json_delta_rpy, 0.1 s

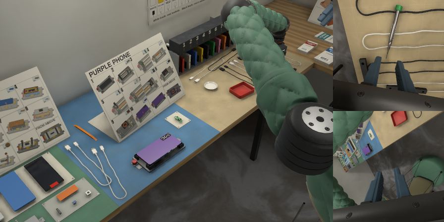R 712 -240 371, -12 70 -70, 13 -69 -71, 22. L 903 -178 64, 0 0 -100, 97 23 0, 30. Base. Camera -392 700 994, 74 -20 -64, -27 -96 0

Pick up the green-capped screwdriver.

{"left": {"position": {"x": -2.4, "y": 1.0, "z": -11.7}, "grip": 0.18}}
